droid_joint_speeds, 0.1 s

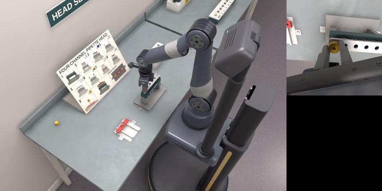R joints -5 17 113 0 50 164, 373 28 149, 0 -1 -100, 37 -93 0, 24. Torso joints 549. Base. Camera -111 793 1262, 33 -51 -79, -84 -55 1

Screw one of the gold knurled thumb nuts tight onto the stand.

[0.00, 0.01, -0.01, 0.00, 0.01, 0.00, 0.64, 0.001, 0.000, 0.000, 0.00]
